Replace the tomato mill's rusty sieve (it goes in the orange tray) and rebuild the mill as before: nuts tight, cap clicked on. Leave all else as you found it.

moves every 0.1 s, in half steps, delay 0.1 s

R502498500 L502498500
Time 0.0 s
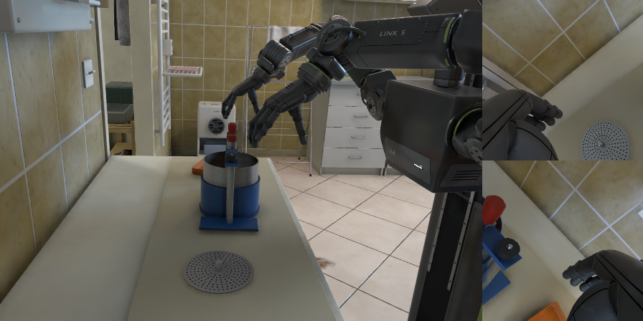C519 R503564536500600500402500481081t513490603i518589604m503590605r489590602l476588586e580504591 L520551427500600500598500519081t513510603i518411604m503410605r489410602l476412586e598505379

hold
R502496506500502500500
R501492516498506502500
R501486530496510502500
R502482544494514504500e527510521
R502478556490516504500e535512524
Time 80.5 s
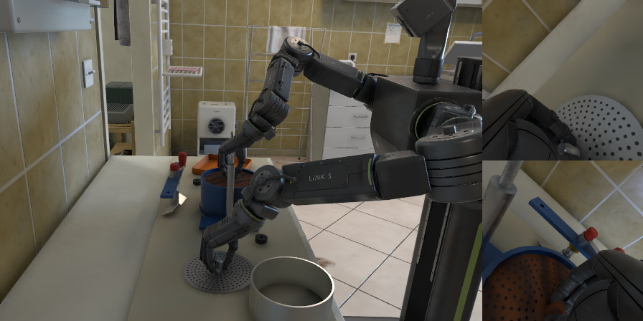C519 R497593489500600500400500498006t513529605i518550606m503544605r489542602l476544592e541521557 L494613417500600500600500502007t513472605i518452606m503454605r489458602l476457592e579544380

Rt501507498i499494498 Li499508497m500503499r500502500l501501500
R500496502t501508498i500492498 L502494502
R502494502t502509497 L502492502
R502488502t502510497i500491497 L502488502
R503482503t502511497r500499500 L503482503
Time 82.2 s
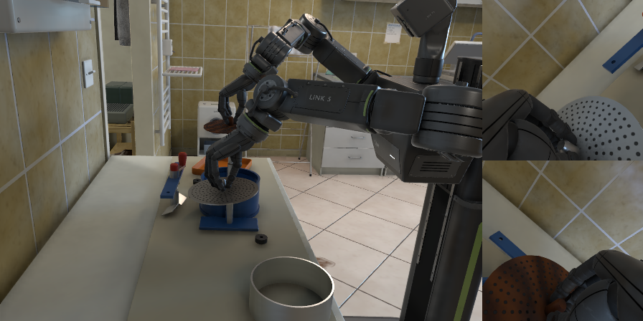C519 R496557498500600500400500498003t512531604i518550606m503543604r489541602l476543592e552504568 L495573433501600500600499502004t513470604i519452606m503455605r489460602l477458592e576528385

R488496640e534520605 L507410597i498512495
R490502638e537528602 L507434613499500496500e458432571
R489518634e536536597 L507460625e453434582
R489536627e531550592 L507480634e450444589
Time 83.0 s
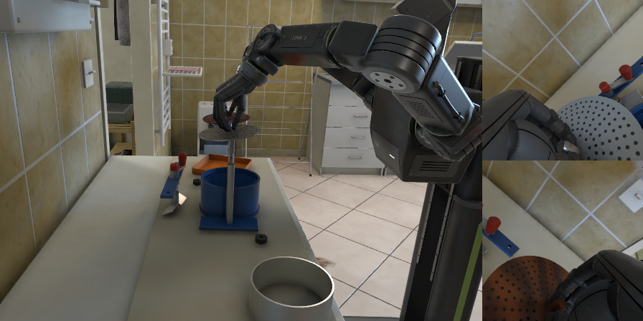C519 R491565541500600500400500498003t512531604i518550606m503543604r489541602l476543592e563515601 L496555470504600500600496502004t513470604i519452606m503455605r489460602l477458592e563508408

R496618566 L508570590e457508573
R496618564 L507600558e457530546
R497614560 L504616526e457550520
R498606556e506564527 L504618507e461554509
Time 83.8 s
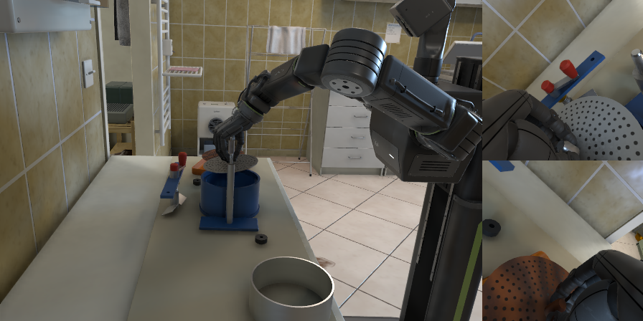C519 R489601561500600500400500498003t512531604i518550606m503543604r489541602l476543592e566534612 L497582488506600500600494502004t513470604i519452606m503455605r489460602l477458592e550515423

hold
Rt504512496i499486495m500499499
hold
hold
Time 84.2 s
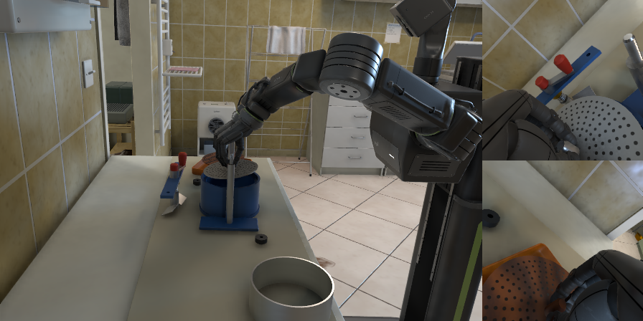C519 R489603563500600500400500498003t513531604i518550606m503543604r489541602l476543592e566535612 L497585488506600500600494502004t513470604i519452606m503455605r489460602l477458592e549516423

hold
L502498498
R503496495 L503498495
R503496493
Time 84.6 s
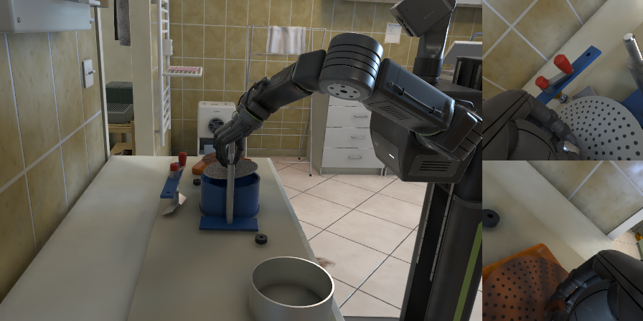C519 R489603563500600500400500498003t513530604i518550606m503542603r489541602l476543592e566535612 L497585488506600500600494502004t513470604i519452606m503455605r489460602l477458592e549516423

L503500495
hold
L502498498
Rt502513496
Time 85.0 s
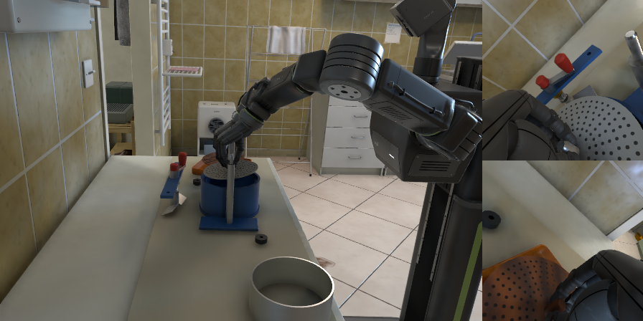C519 R489603562500600500400500498003t513530604i518550606m503542603r489541602l476543592e566535612 L497585488506600500600494502004t513470604i519452606m503455605r489460602l477458592e550516423

hold
R502502502498500502500 L504500499
R503512505494500510500 L506506499501500504500
R506524509492500512500 L508512500502500508500
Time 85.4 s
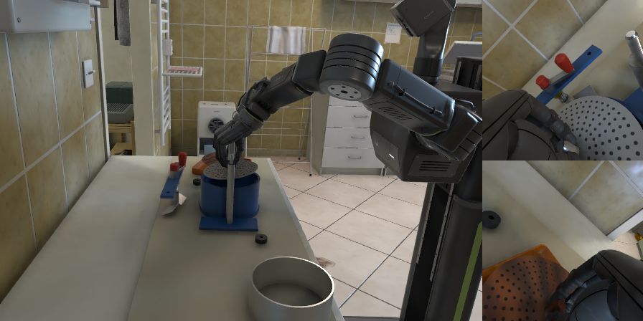C519 R489603562499600499400499498003t513530604i518550606m503542603r489541602l476543592e566535612 L497585488506600500600494502004t513470604i519452606m503455605r489460602l477458592e550516423

R506536507 L508516500502500510500
R505540503m500501501 L508516500502500510500
R502536500498500502500 L506518501
R502524498 L502516500
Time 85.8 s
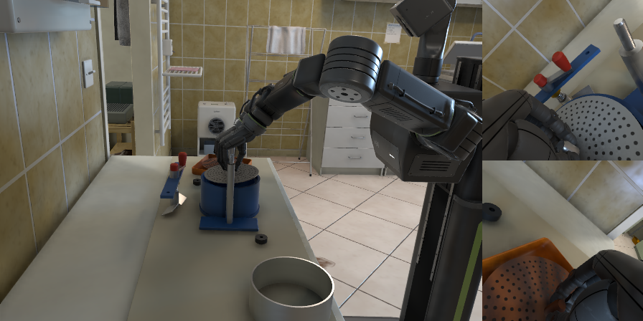C519 R490609563495600496400495498003t512530604i518550606m503543604r489541602l476543592e567539614 L498588488501600501600499502004t513470604i519452606m503455605r489460602l477458592e549517422

R503512497 L498512498i498513495
L496508499500500502500
L498508498501500504500
R502498500 L502510500502500508500e498502502
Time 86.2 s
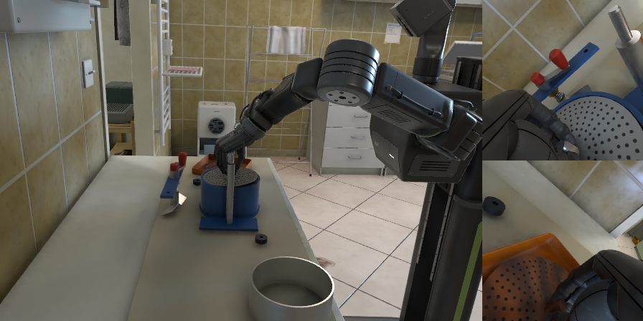C519 R490612563494600496400494498004t512530604i518550606m503543604r489541602l476543592e567541614 L497591488500600501600500502004t513470604i518452606m503455605r489460602l477458592e549518422

Rt503512496m500499499 L506512499500500510500
L508512498500500508500
hold
hold
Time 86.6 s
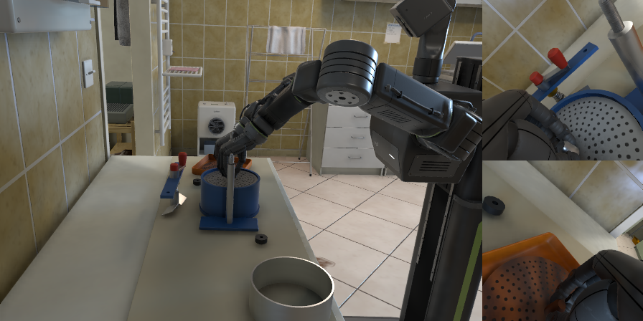C519 R490612563494600496400494498003t512530604i518550606m503543604r489541602l476543592e567541614 L497593488495600501600505502004t513470604i517452606m503455605r489460602l477458592e548519423

L503498497500500502500
L502498498
hold
hold
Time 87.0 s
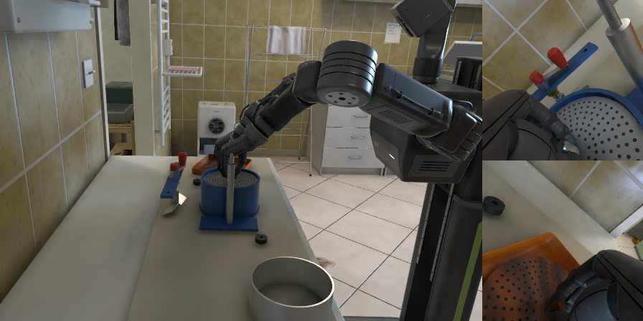C519 R490612563494600496400494498003t512530604i518550606m503543604r489541602l476543592e567541614 L497593488494600501600506502004t513470604i517452606m503455605r489460602l477458592e548519423

Rt502510497i499489496 Lt501489497i499511496m501502500
R502500498t501504499i500496499 L502500498t501496499i500504499m500501500
Rt500499500i500501500m500501500 Lt500501500i500499500m500499500
R502498498t500499500i500501500r500502500l500502500 Li500499500r500498500l500498500
Rt500498500i500502500m500502500r500503500l500503500 L503496497t500501500i500498500m500498500r500497500l500497500
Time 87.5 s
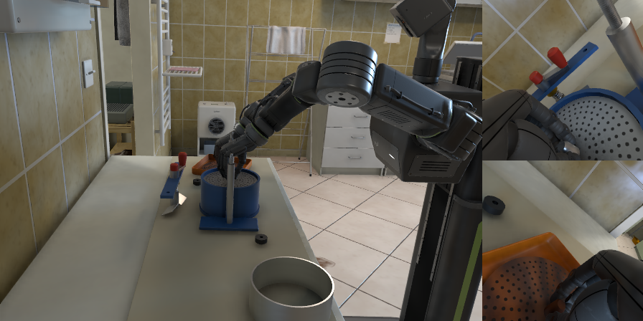C519 R490612563494600496400494498005t512529605i518551606m503543604r489541602l476543592e567541614 L497593488494600501600506502006t513472605i518451606m503455605r489460602l477458592e548519423

R504492499t500498500i500502500m500503500r500503500l500503500 L503492497t500502500i500498500m500497500r500497500l500497500
R504478499t500496500i500504500m500507501r500506500l500506500 L502478500t500505499i500494499m500493499r500494500l499494500
R502460500t500493499i500506499m500511501r500513500l500514500 L502458500t500501500i500498499m500497500l500495500
R502436498t500494500m500510501r500512500l500512500 L502426500t500505500i500495499m500493500r500489500l500490500
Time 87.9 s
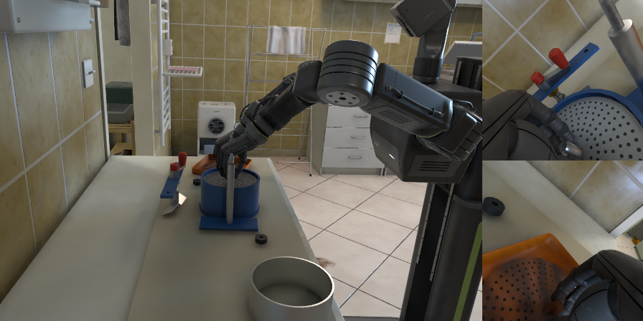C519 R490611563494600496400494498011t512526605i518554606m503547604r489545602l476547592e567541614 L497592488494600501600506502013t513474604i518448606m503451605r489456602l477454592e548519422

R502418498i500502500m500507501r500509500 L503398497t500503501r500490500l500492500e529452492
R502418498 L505376493t500502500r500491500l500492500e538444487
R503432497t501500500 L511368483500502502500i500499500e544444478
R504456499 L523386454501506504500e555460445
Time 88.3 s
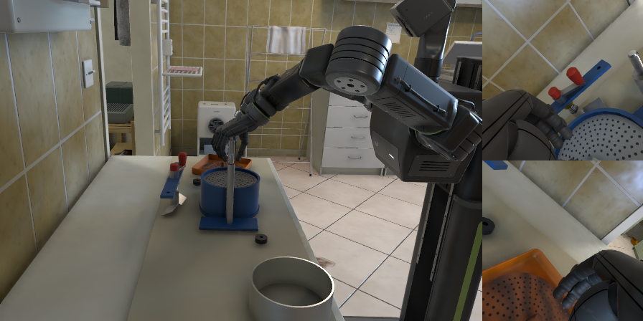C519 R490600563494600496400494499024t512520605i518558606m503557605r489558602l476559592e569537615 L497578488494600501600506502022t513478605i518443605m503444605r489445602l477444592e553512421

L536412422502512508500i500501500e568480411
Ri500500499 L548446393502516510500e580506382
L557474377503518512500e591530367
R502498498 L559494370503518512500e599552365
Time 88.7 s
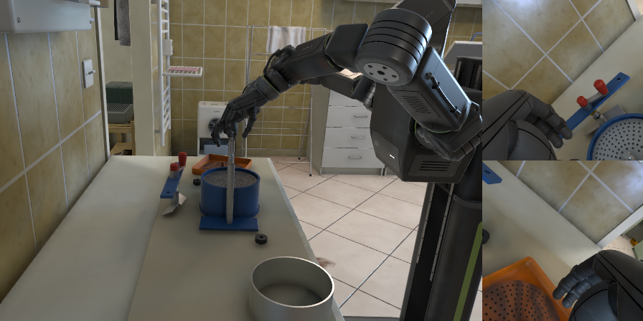C519 R490594563494600496400494498024t513521605i518557606m503557605r489558602l476559592e570535616 L502561478490600503599510497021t513478604i518443605m503444605r489443602l477442592e564507408

L561504368503518512500
L561516370503518512500
L560530372501518512500
L559544378501518512500
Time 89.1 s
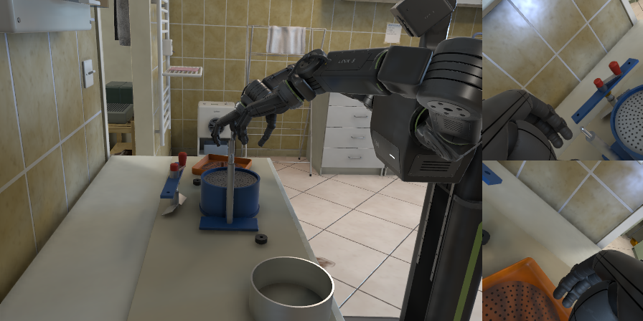C519 R490594563494600496400494498024t513521605i518557605m503557605r489558602l476559592e570535616 L511561456484598506598517487021t513478604i518444605m503444605r489443602l477442592e581518386

L557556381500518510500
L557564381502516510500
L556566383502516510500
L554566384503516512500
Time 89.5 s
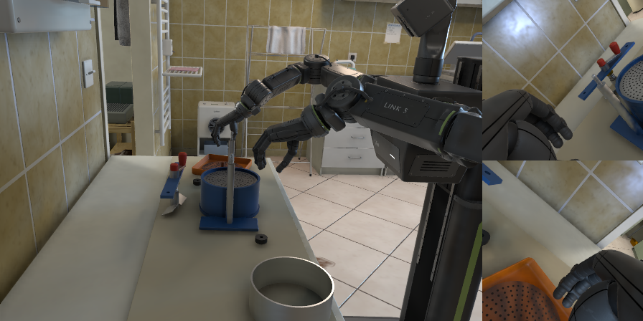C519 R490594563494600496400494498024t513521605i518558605m503557605r489558602l476559592e570535616 L520569436478597509594524477021t513478604i518444605m503444605r489443602l477442592e603541372

L554564384501516512500
L554564384501516512500
L554564384500516510500e614596542
L554564384500516510500e594582547
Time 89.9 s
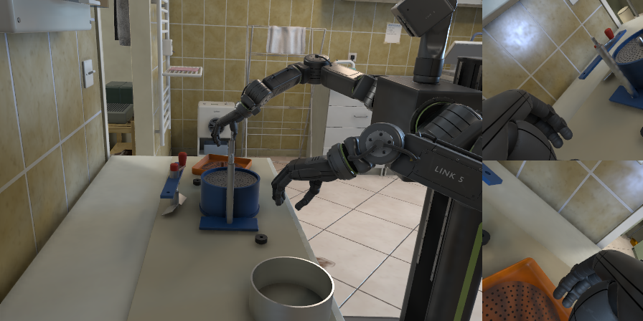C519 R490594563494600496400494498024t513521605i518558605m503557605r489558602l476559592e570535615 L528580417472595513590531469021t513478604i518444605m503444605r489443602l477442592e627564373

L554564384501516512500e576572549
L552564386501516512500e557560545
L550560395500516510500e539550536
L540548413500514508500
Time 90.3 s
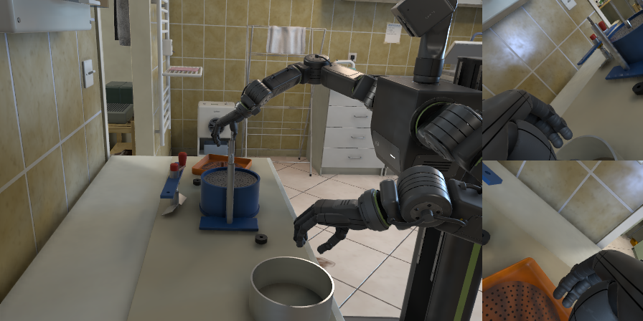C519 R490594563494600496400494498024t513521605i518558605m503557605r489558602l476559592e570535615 L537590397467593517585537461021t513478604i518444605m503444605r489443602l477442592e641577381

L531534436499510506500
L518520461499506504500
hold
L505502495
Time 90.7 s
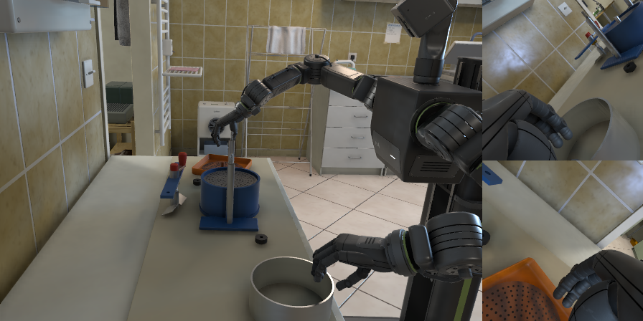C519 R490594563494600496400494498024t513521605i518558605m503557605r489558602l476559592e570535615 L542597385465591520580541456021t513478604i518444605m503444605r489443602l477442592e644582385

hold
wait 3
R500500502 L500498502
R501500504 L501498504
hold
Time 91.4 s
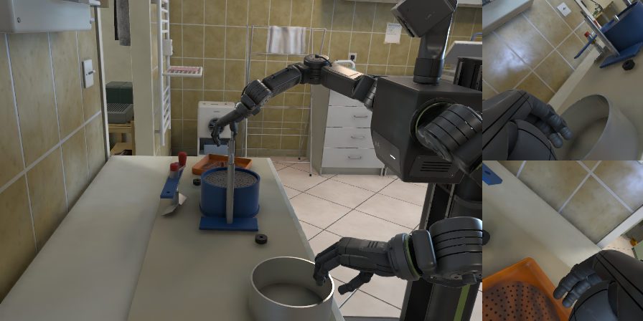C519 R490594563494600496400494498024t513521605i518558605m503557605r489558602l476559592e570535615 L543598384465591520580541456021t513478604i518444605m503444605r489443602l477442592e644582385

hold
hold
hold
L500512502t500498500r500503500l500502500
L500526502t501493498i500503499m501501499
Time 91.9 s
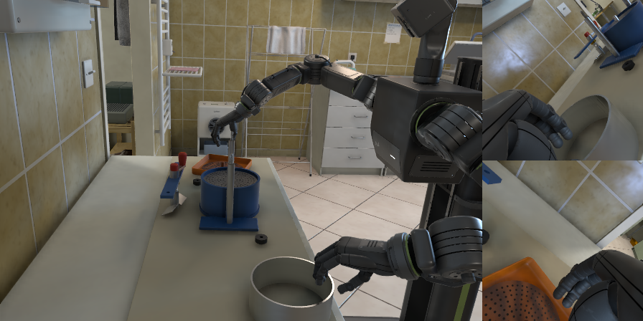C519 R490594563494600496400494498024t513521605i518558605m503557605r489558602l476559592e570535615 L543598385465591520580541456021t513478604i518444605m503444605r489443602l477442592e644582385

L500542502t500498500i500501500m501500500
L500552502t500493498i500503499m500502500
L500552502t501489497i500506499m500503500e500518510
L502546500t500501501i500500501m500501501r500503500l500503500e498518511
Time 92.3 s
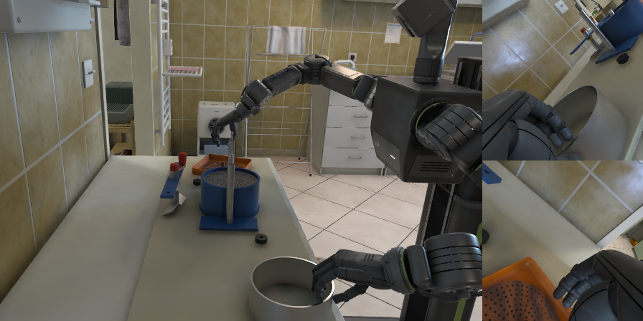C519 R490594563494600496400494498024t513521605i518558605m503557605r489558602l476559592e570535615 L542605385465591520580541456013t513471603i518446604m503445605r489446602l477444592e645584386

L502530500t499507502i500501501m500504501r500506500l500505500
L500518500t499507502i500502501l500501500
L502508500i500505500m500506500r500506500
L502504500i500505500m500506500r500506500
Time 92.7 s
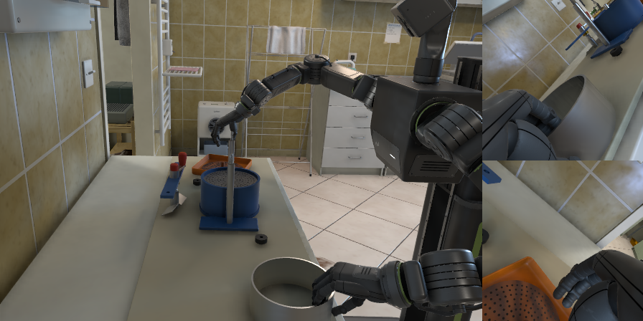C519 R490595563494600496400494498024t513521605i518558605m503557605r489558602l476559592e570535615 L542610385465591520580541455014t512475605i518449605m503449606r489451602l477445592e645586387

Li500506500m500506500r500506500
Li500506500m500506500
Lt500498500i500504500m500501500l500501500
Lt501490498i500504498m500502499r501502499
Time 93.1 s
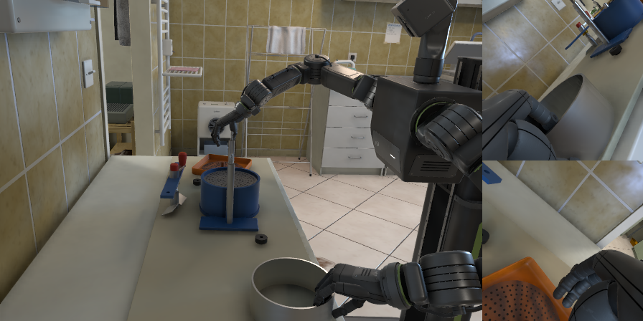C519 R490594563494600496400494498024t513521605i518558605m503557605r489558602l476559592e570535615 L542610385465591520580541456007t512476605i518456606m503456606r489457603l477444592e645586387

Lt502483495i499507496m500504497r501503499l500502500
Lt502483495
Lt502483494i500505498r501504498
L502496502i500506498l500503499
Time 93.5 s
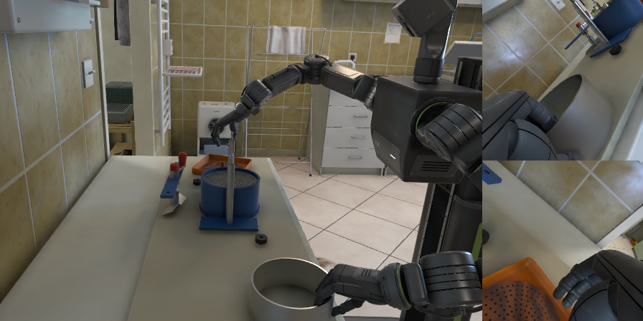C519 R490594563494600496400494498024t513521605i518558605m503557605r489558602l476559592e570535615 L542611385465591520580540456000t513471604i517459604m503459604r489457603l477444592e645586387

L502482500t501484494i500507497m500503499
L500464502i499508497
L496446511t501483494
L491434525500498502500r500502499
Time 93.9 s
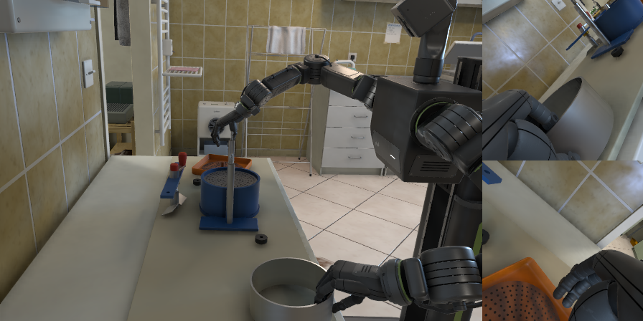C519 R490594563494600496400494498024t513521605i518558605m503557605r489558602l476559592e570535615 L542608385465592520580540456000t513472604i518458605m503460604r490458602l477447591e645585387

L482424547500494502500e493478485
L470412570500492502500e485472479
L464406586500492502500e475466473
L459404593501492504500e462454466
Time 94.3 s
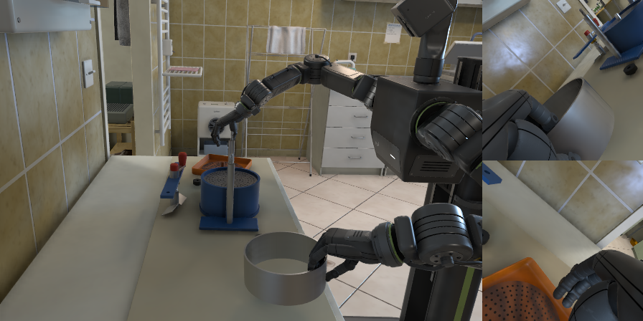C519 R490594563494600496400494498024t513521605i518558605m503557605r489558602l476559592e570535616 L538596393465592518582539458000t513472605i518459605m503460604r490458602l477447591e644581384

L458404597501490504500e453450463
L457404600503490503500e440446460
L457404600503490503500e428440461
L456404598503490503500e414432464
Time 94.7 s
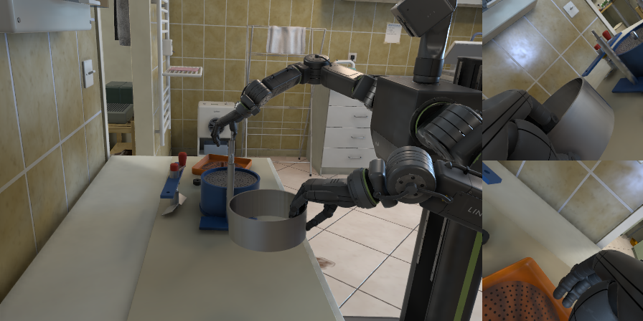C519 R490594563494600496400494498024t513521605i518558605m503557605r489558602l476559592e570535616 L531581408465592516584539462000t513472605i518459605m503460604r490458602l477447591e636572378

L456404598501490504500
L458406597501490504500
L459408601501490504500
L462412605501490504500
